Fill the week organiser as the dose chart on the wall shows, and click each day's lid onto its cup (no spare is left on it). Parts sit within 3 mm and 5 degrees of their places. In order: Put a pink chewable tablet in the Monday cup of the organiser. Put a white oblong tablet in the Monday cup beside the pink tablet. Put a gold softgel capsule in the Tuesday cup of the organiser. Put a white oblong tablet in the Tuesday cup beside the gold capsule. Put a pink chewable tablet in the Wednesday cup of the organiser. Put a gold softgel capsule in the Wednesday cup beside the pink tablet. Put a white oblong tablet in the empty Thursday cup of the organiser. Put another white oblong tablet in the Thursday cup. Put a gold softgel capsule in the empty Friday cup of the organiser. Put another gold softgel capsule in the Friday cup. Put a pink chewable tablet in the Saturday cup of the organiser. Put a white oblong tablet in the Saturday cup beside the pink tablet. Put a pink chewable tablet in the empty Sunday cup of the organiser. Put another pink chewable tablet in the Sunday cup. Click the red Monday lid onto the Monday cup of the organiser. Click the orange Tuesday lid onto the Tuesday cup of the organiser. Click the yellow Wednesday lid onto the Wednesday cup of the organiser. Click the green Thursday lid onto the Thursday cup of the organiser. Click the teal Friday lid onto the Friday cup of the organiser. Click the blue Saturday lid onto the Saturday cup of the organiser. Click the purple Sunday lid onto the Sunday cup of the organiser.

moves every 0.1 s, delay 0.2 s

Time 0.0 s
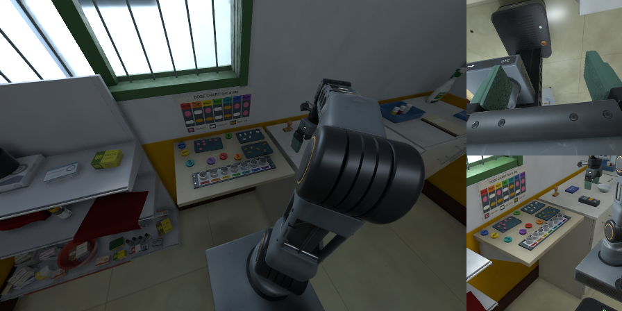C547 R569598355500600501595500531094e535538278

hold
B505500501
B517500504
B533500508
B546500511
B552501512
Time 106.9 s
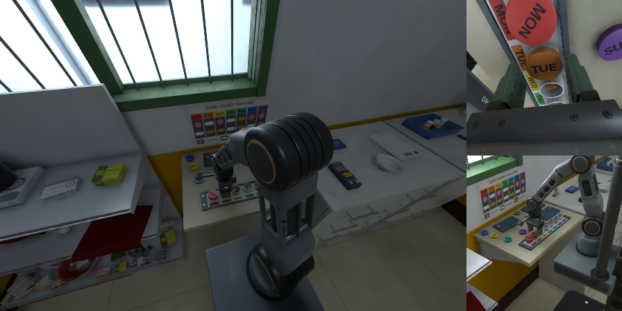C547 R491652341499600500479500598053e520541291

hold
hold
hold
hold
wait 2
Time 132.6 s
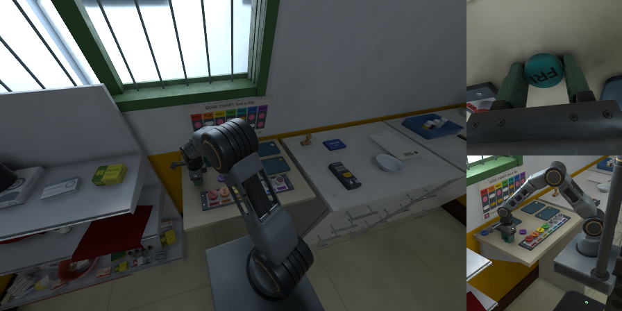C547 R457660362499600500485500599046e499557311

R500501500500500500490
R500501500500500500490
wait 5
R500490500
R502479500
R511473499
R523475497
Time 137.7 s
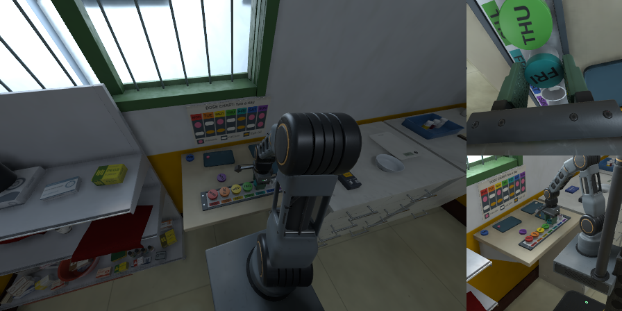C547 R530653351499600501485499599045e531541294

hold
hold
R500501499
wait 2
R501500500
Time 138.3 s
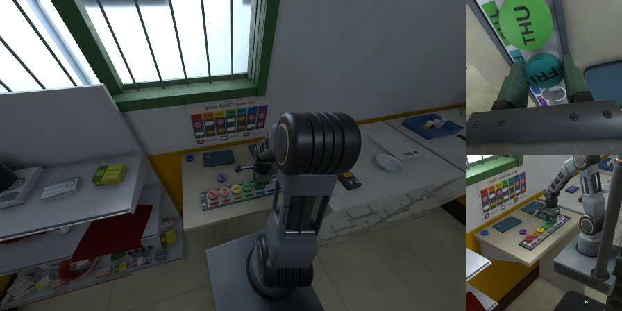C547 R530654351500600500485499599045e531541295

hold
R501500501
R500500501
hold
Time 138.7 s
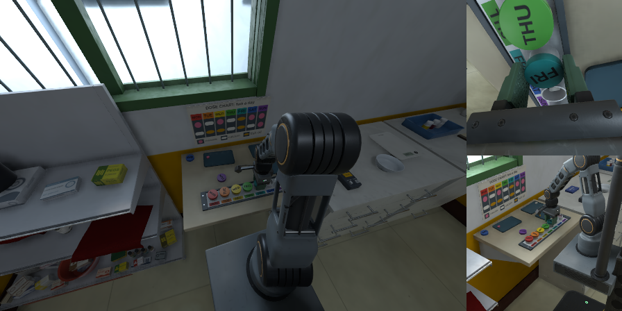C547 R530654351499600501485499599045e531541295

R499500501
R499500500
hold
R500501500
R500502500
hold
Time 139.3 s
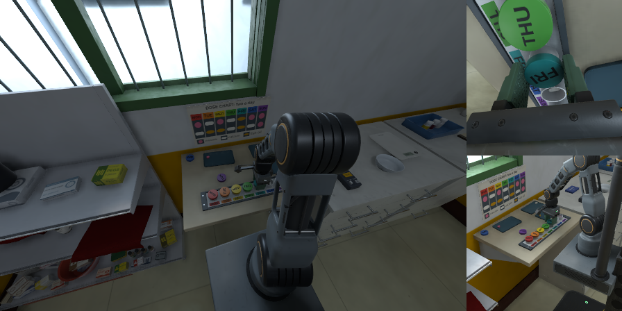C547 R530654351500600500485499599045e531541295

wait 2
R500501500
R500503500500501500510
R500502500500501500508
R500501500500500500500
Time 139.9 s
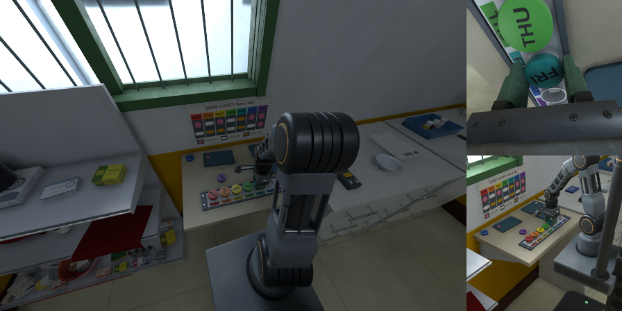C547 R530655351499600500485499599045e531542295

hold
R500500500
hold
R500499500
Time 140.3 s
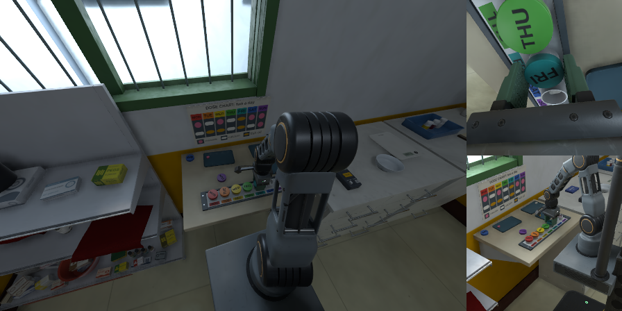C547 R530655351499600500485500599051e531542296

R500493500
R500488500
R500491500
hold
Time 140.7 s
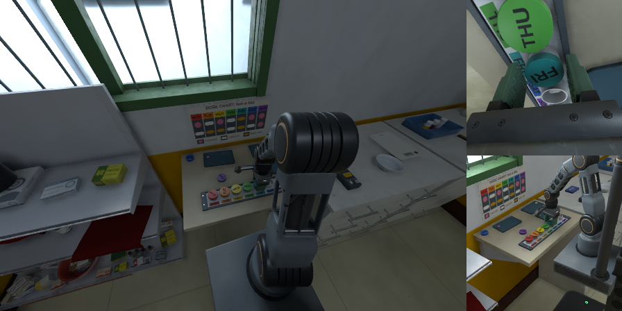C547 R530654351499600500485500599053e531541295

hold
R500500500500500500475
hold
hold
hold
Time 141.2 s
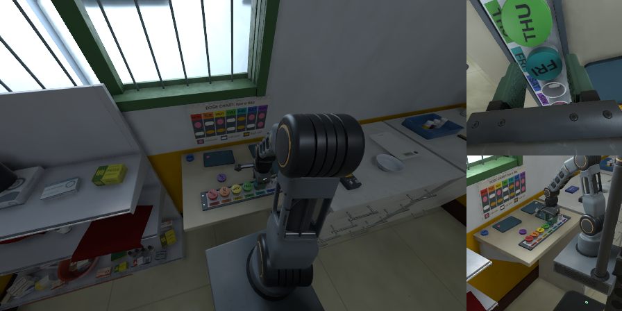C547 R530652351499600500485499599053e531541293

hold
hold
hold
hold
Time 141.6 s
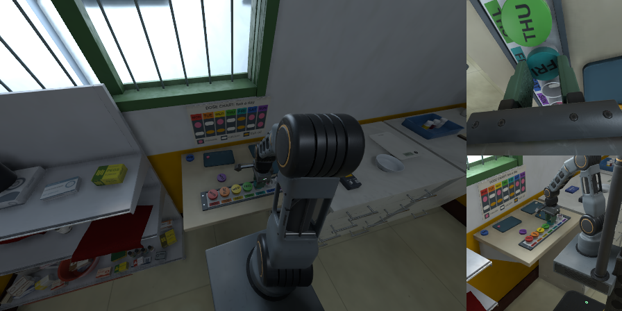C547 R530652351499600501485499599029e531541293

hold
R500504500
R500508500
R500512500
R500515500
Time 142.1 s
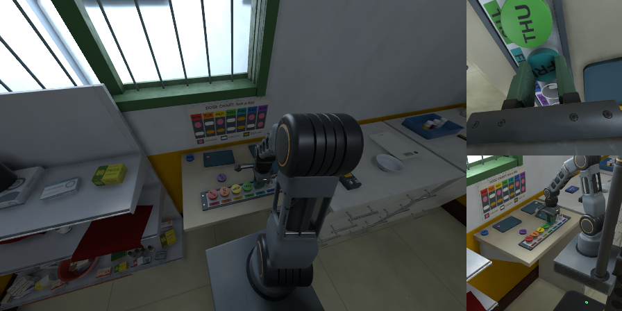C547 R530653351500600500485500599028e531541294

R500516500
R500514500
R500505500
R500496500
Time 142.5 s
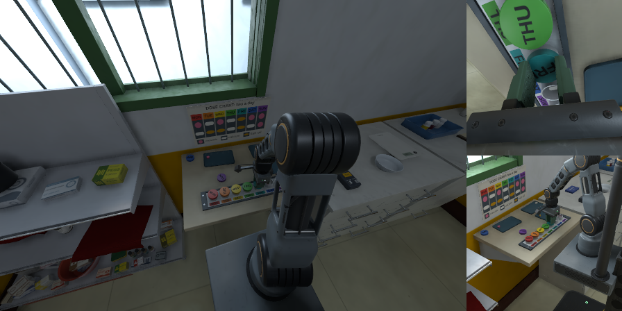C547 R530653352500600501485499599028e531541296

R500494500
R500495500
hold
hold
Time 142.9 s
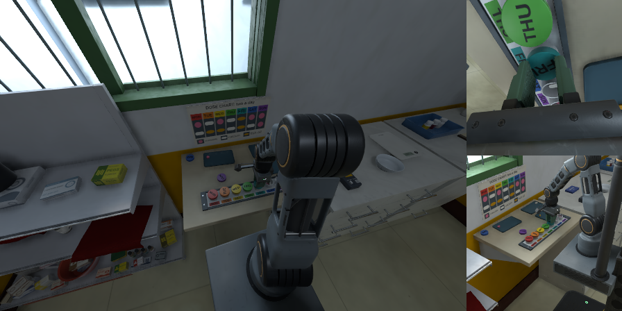C547 R530652351500600500485499599028e531541293

R493494504500505500527
R483489509500512500500
R467492516500518500500
R454497523500522500500
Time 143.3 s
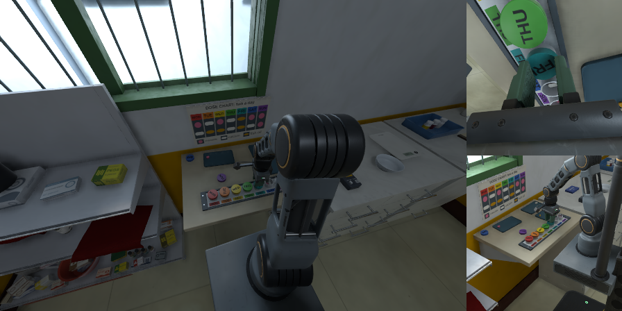C547 R528650353499600501491499600028e530541293

R448500526500523500500
R447500526500523500500
R446500527500523500500
R446501528500524500500
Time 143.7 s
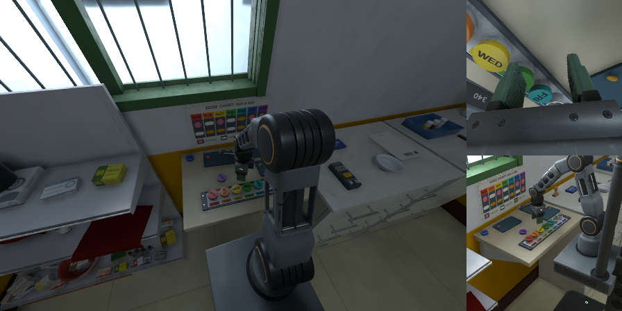C547 R508648362500600501523499597055e525543299

R446501527500524501500
R447501527501524501500
R447501527501524500500
R446501527500524500500
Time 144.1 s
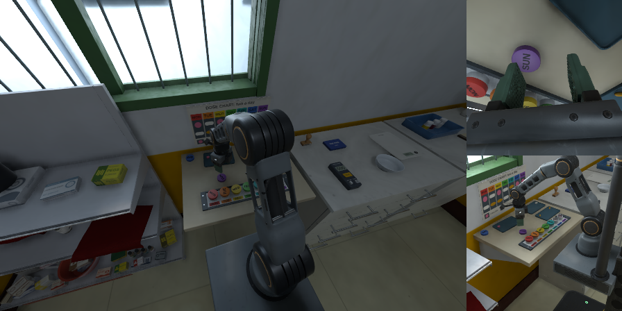C547 R485648374500600500556500583055e514550309

R445501527500524500500
R446501528501523501500
R447501527501523501500
R450502526501523500500
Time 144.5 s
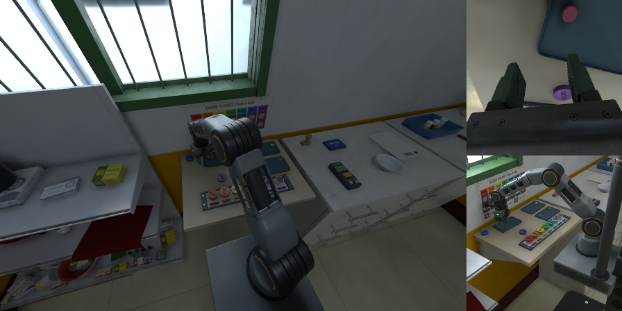C547 R461648386501600500582499557055e502562319

R462506519500519500500
R475509513500514501500
R489506507501508501500
hold
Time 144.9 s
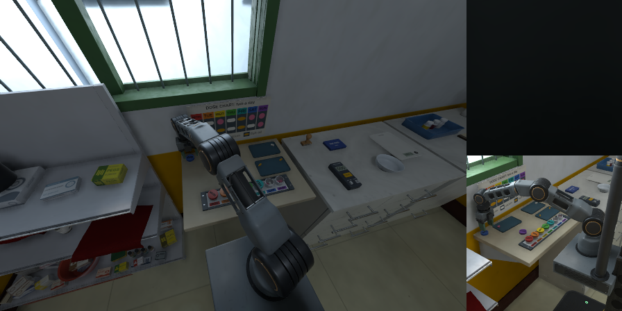C547 R442650395501600500596499529055e491580327

R500500500
hold
R500502501
R500509500
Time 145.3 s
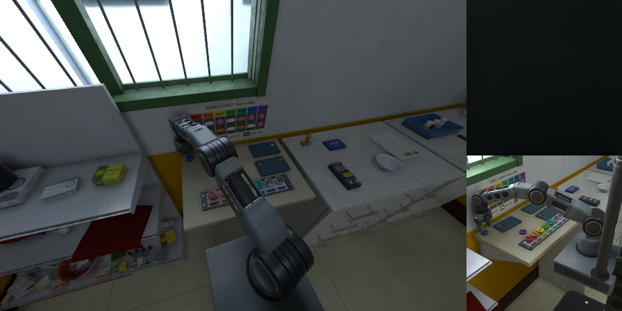C547 R440651396500600501597500525055e489585329

R500517500
R500520500
R500517500500500500460
R501512500500500500460
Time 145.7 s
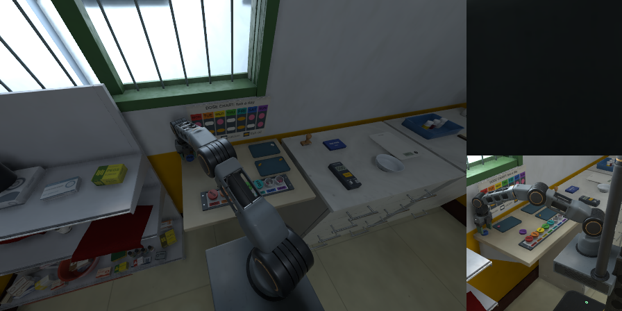C547 R440656396500600501597500525055e488586329

R500507500500500500460
R500503500
hold
R500500500500500500460
